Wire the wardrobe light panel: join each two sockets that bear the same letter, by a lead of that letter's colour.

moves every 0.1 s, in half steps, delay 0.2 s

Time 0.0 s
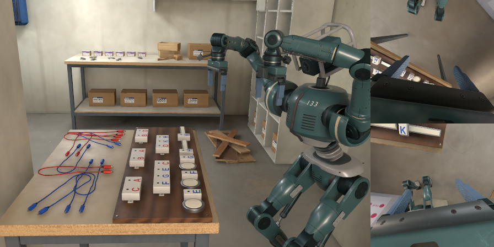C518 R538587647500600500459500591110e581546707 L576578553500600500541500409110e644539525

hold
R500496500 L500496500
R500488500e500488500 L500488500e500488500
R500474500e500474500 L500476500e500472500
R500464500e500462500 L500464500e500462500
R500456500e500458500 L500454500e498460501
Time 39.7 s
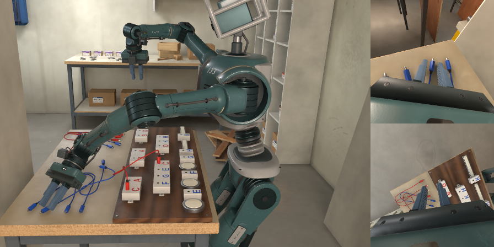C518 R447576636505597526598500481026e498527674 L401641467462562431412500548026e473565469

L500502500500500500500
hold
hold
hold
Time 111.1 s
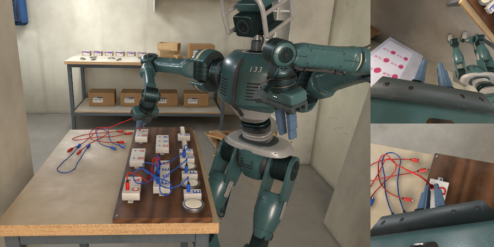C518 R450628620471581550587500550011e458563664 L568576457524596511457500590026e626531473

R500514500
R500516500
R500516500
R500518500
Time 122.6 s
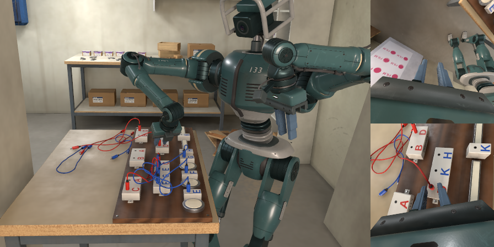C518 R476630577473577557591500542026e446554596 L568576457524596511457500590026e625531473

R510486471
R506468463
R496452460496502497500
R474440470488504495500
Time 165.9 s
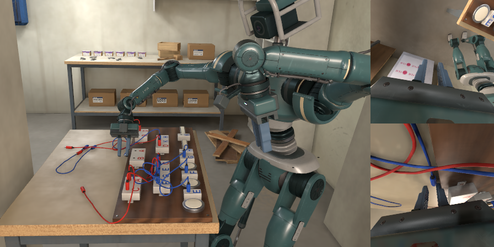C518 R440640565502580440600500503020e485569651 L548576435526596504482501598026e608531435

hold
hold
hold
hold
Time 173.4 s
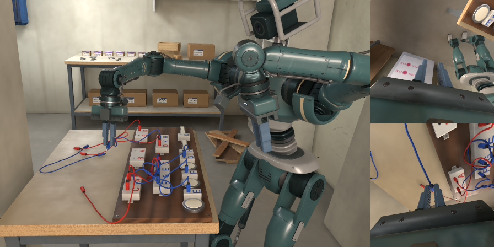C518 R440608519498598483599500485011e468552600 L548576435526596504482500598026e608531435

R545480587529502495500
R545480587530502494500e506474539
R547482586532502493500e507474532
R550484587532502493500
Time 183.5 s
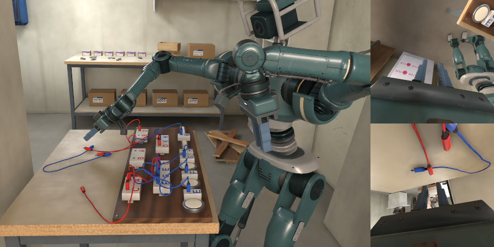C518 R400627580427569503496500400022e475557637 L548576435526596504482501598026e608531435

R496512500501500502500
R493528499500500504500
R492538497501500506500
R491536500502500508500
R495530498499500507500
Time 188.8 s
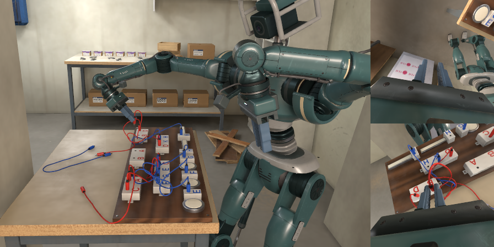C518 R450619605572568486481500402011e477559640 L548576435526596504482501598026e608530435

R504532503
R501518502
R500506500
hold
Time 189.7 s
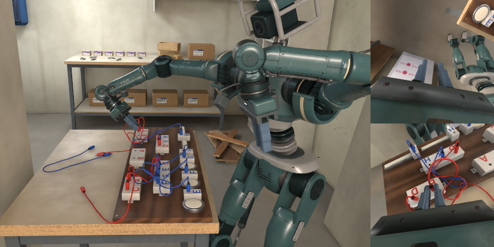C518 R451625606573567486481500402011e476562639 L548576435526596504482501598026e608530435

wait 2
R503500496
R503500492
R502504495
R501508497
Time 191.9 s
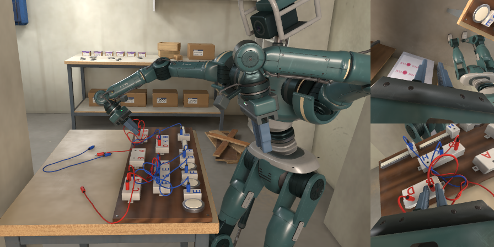C518 R451629605574566486481500402025e475564637 L548576435526596504482501598026e608531435

R496498502
R487488504
R475474503
R464456504
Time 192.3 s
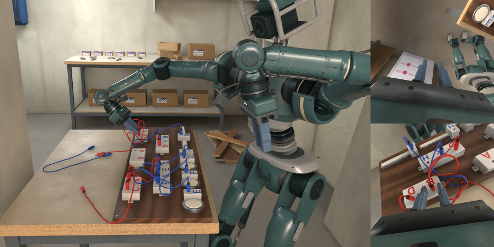C518 R450628605574565486481500402026e475564636 L548576435526596504482501598026e608530435

R461444506e485472465
R473438504e487450464 Le500500500
R485434501e491436469
R492442502e498446479
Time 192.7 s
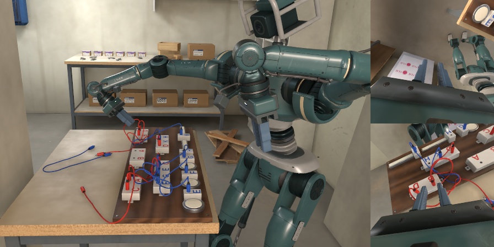C518 R443616606574565486481500402026e472558629 L548576435526596504482501598026e608530435

R496468502501500502500e500468491
R501492502
hold
hold
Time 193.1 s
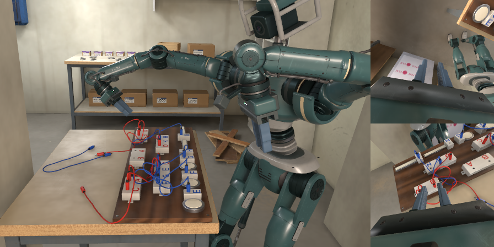C518 R442608606574566486481500402026e472550627 L548576435526596504482500598026e608530435

hold
R500502500
B500500498
B501499492
B502497483
B503495474
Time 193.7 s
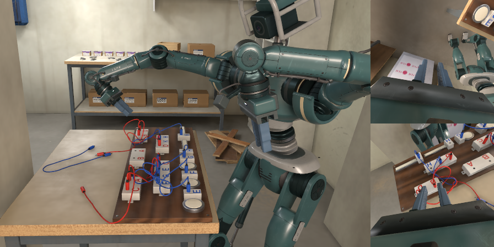C518 R442608607574566486481500402026e472550628 L547576435526596504482500598026e607530435

B504493465
B505491457
B506489449
B507488443
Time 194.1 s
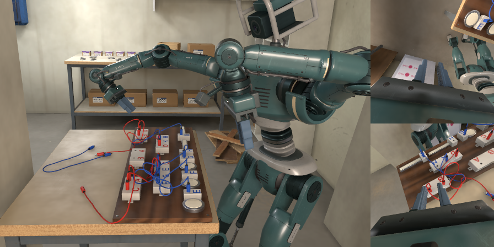C518 R444608621572566479472500404026e477550641 L533576440527596502491500600026e590530435

B507487437
B507486431
B508485427
B508485424
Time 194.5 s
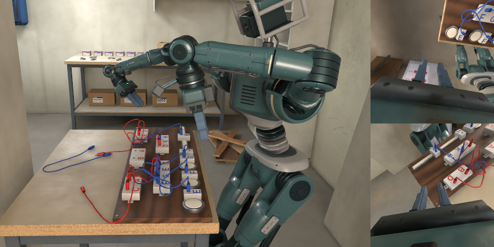C518 R452608650567566466455500411026e489550664 L507576455527596497510500600026e560530440

B508484422
B508484421
B508484421
B508484422
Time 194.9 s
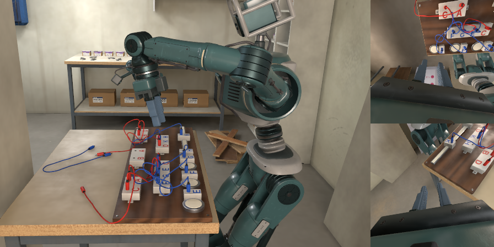C518 R470608683557566451435500424026e509550689 L477576482525596491533500594026e525530455

B508484424
B508485428
B508486433
B507488438
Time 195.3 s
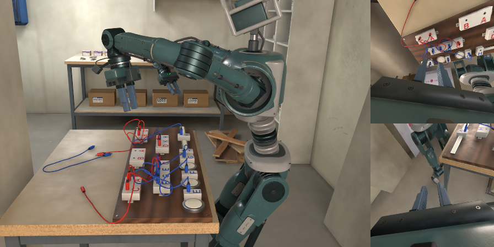C518 R496608712544566439419500442026e535550708 L455576515522596485555501584026e495530476

B506489444
B505490450
B505491458
B504493467
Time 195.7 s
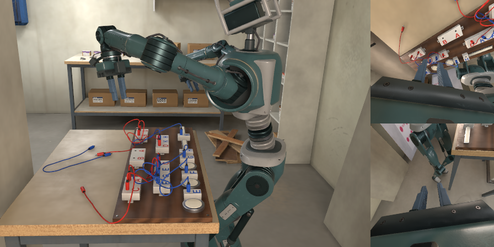C518 R520608729531566432409500458026e556550718 L443576543519596481569501572026e476530497

B503495476
B502497484
hold
hold
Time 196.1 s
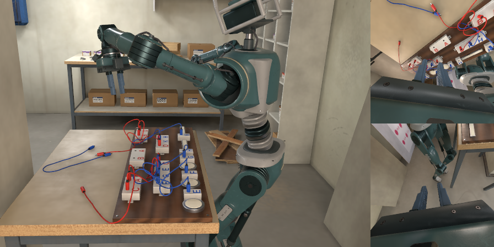C518 R534608737525566429406500467026e567550721 L439576558517596479576501565026e469530507

hold
hold
hold
R499482485503500501500e529486504 L494516483503500501500
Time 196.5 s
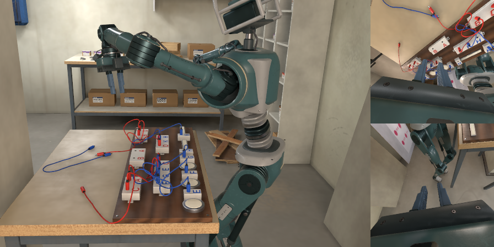C518 R534608737525566429406500467026e567550721 L439576559517596479576500565026e469530507

R497458466506500504500e561474506 L488534461506500504500
R495438449517500507500e592478506 L483546444515500513500
R492428439529498510500e606490501 L477554431523500520500
R492424435534490514500e583492497 L475552423528500524500
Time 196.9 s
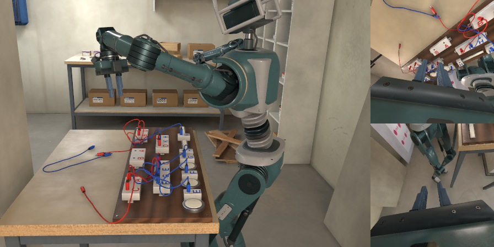C518 R534600730523571434406500467026e579546722 L436582552513598485576500565026e472536499

R491424433534480514500 L474548419531500527500
R489426432532474515500 L473542418531504527500
R490428434530472516500 L473538418530508525500
R492438444525474514500 L474534417530510525500
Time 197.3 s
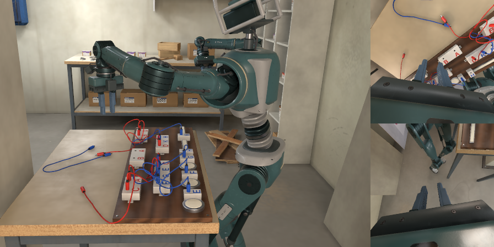C518 R532586717521587455410500457026e593543720 L431592536496600505576500564026e487554479

R494452456517480512500 L474534415530510525500
R495466467511486508500e501476493 L474536415529510523500e570572479
R497476477507490505500 L474538417531512523500e557566490
R498488487504494503500 L477544422531512523500e545554496
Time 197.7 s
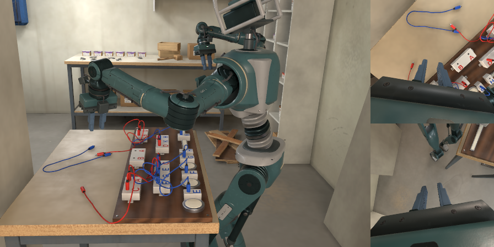C518 R531573706517595475418500442026e594538719 L425600518479593530581500558026e504572471

L479554430530510521500e536546500
L483568448530510521500e522542505
L489578465529512517500e513540509
R500500500 L497574479519508511500e504532509
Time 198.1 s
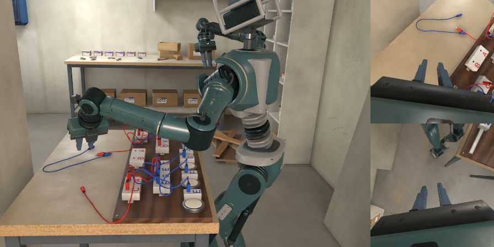C518 R530571703517596479421500439026e594537718 L420611502468578554586499551026e512583471

L497562490508504507500e502522508
L498546496e501514506
L500532500
L500518500500500500500
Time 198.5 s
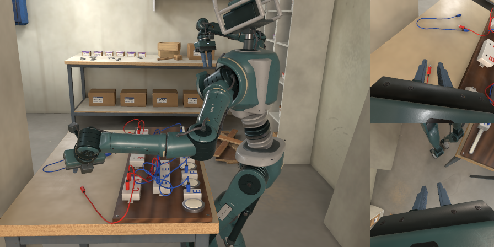C518 R530571703517596478421500439026e594537718 L419627498466568565588500547026e512588473

hold
hold
hold
L502514504
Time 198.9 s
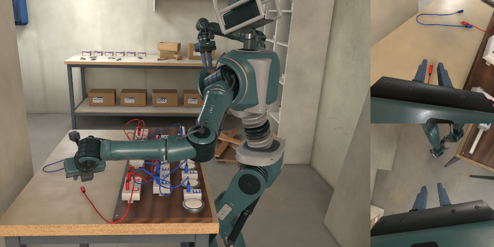C518 R530571703517596478421500439026e594537718 L419630498466568565588500547026e512589473

L503530505
L502538504
L500538500
L500534500
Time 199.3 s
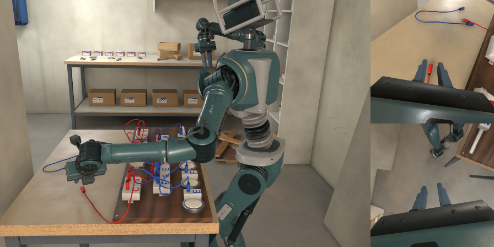C518 R530571703517596478421500439026e594537718 L420635499466568565588500547026e512590473

L500528500e497516508
L500520500e498520510
L500512500500500500481e498520510
Le501514506
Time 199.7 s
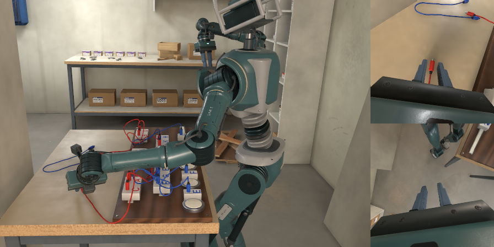C518 R530571703517596478421500439026e594537718 L420641499466568565589500546026e512593475

L500502500
hold
L500498500
L500482500
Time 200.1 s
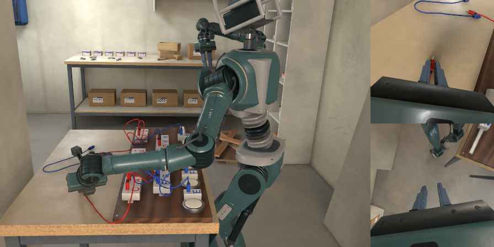C518 R530571703517596478421500439026e594537718 L420642499466568565589500547011e512595476

L500460500
L499442503495500498500
L496432506490500494500e493464486
L494420510478500486500e479448486
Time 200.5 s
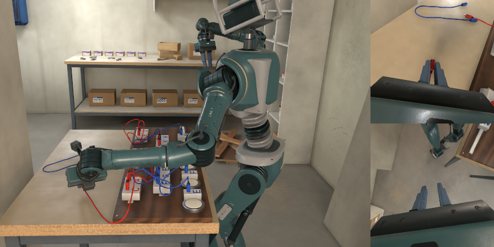C518 R530571703517596478421500439026e594537718 L420634499466569563588500547011e513591474

L492412515466500481500
L488414526458500478500e451408491
L486426540457502477500e435400503
L486446558457502477500
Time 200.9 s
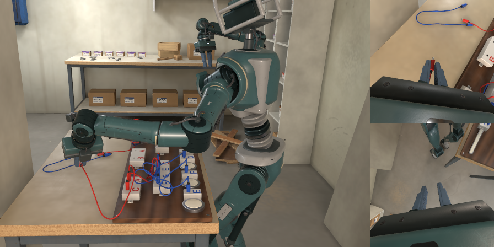C518 R530571703517596478421500439026e594537718 L418616502476586545588500547011e505576471

L489464568457500477500
L498478572457498477500
L505488578457498477500
L512496579457500477500e417442572
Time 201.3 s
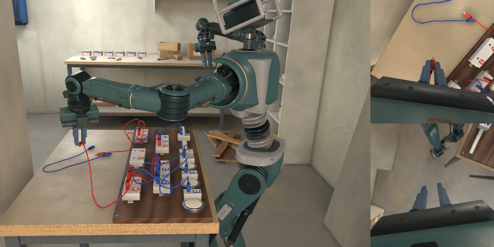C518 R530571703517596478421500439026e594537718 L416607516493599513588500547011e488557478

L521500579457500477500
L535504579460500477500
L543506579460500477500
L551512580460500477500
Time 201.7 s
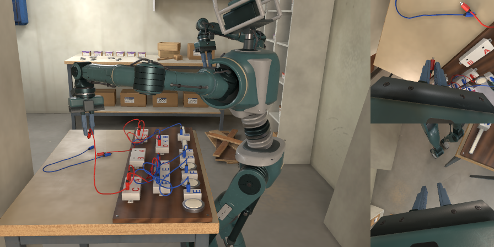C518 R530571703517596478421500439026e594537718 L421606534511597480588500547011e471545496

L553516581460498477500
L559522574463498478500
L566530566468500480500e465506596
L576540554478500486500e477508571
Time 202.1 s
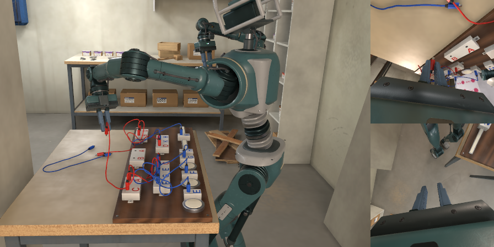C518 R530571704517596478421500439026e594537718 L433610551526583451588500547011e460543519

L579546541485500492500
L565546528491500495500
L549542518496498497500
L531536509
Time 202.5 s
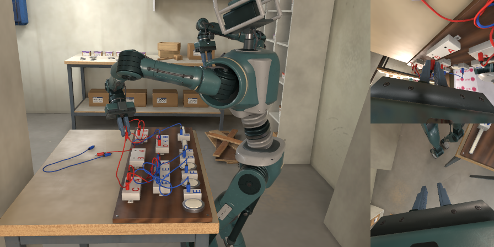C518 R530571703517596478421500439026e594537718 L449619560531574440588501547011e456546531

L515528504
L507516501
hold
hold
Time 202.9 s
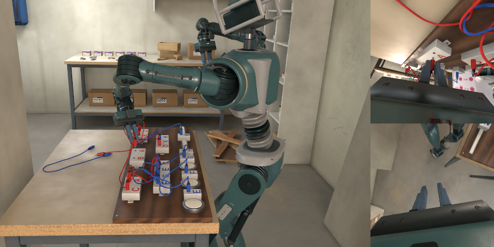C518 R530571703517596478421500439026e594537718 L453625562532573440588500548011e455549532

hold
L498500501
L497504499
L499508498
L499508498499500498500
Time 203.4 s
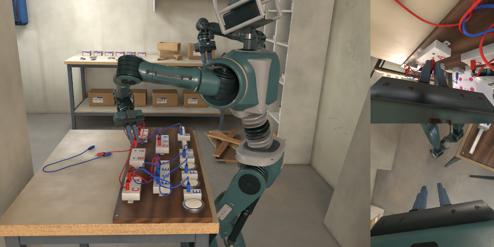C518 R530571703517596478421500439026e594537718 L453626562532573440588500548011e455549532

L500508500
L500510500
L500510500
L500510500
